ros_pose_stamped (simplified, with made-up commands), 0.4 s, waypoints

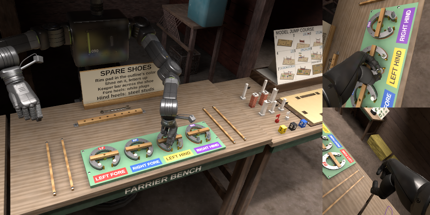R 524 -357 301, 0 1 -100, 94 35 0, 10, tips 17 29 106, 17 65 108, 7 43 74, -10 40 66, -22 39 59. L 578 167 56, 27 -25 -93, 68 -63 37, 13, tips 16 -33 124, 23 -61 125, 6 -61 125, -10 -40 66, -21 -39 60. Base. Camera 1366 -294 920, -72 37 -59, 41 91 7
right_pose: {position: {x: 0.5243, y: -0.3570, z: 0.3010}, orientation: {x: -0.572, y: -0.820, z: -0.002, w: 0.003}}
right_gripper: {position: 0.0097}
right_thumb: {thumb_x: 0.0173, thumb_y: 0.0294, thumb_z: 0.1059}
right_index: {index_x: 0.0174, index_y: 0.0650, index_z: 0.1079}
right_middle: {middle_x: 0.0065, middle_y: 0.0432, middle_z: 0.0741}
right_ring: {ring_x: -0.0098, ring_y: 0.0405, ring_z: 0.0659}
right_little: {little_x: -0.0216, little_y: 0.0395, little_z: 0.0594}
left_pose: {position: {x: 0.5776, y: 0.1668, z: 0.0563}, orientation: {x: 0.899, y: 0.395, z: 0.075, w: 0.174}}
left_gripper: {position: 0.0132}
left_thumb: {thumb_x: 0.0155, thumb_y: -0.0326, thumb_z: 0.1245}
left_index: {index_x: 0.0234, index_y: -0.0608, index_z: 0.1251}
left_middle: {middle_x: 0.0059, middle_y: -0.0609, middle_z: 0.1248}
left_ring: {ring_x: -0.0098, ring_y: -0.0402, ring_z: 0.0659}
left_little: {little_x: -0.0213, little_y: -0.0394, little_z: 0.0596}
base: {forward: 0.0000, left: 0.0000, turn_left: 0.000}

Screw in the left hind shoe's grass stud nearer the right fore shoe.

right_pose: {position: {x: 0.5244, y: -0.3572, z: 0.3008}, orientation: {x: -0.572, y: -0.820, z: -0.002, w: 0.003}}
right_thumb: {thumb_x: 0.0173, thumb_y: 0.0295, thumb_z: 0.1061}
right_index: {index_x: 0.0173, index_y: 0.0648, index_z: 0.1080}
right_middle: {middle_x: 0.0065, middle_y: 0.0433, middle_z: 0.0743}
right_ring: {ring_x: -0.0098, ring_y: 0.0405, ring_z: 0.0657}
right_little: {little_x: -0.0215, little_y: 0.0395, little_z: 0.0595}
left_pose: {position: {x: 0.5778, y: 0.1670, z: 0.0571}, orientation: {x: 0.907, y: 0.376, z: 0.074, w: 0.176}}
left_gripper: {position: 0.0061}
left_thumb: {thumb_x: 0.0145, thumb_y: -0.0344, thumb_z: 0.1246}
left_index: {index_x: 0.0235, index_y: -0.0575, index_z: 0.1255}
left_middle: {middle_x: 0.0059, middle_y: -0.0540, middle_z: 0.1250}
left_little: {little_x: -0.0211, little_y: -0.0395, little_z: 0.0596}
base: {forward: 0.0000, left: -0.0002, turn_left: 0.000}
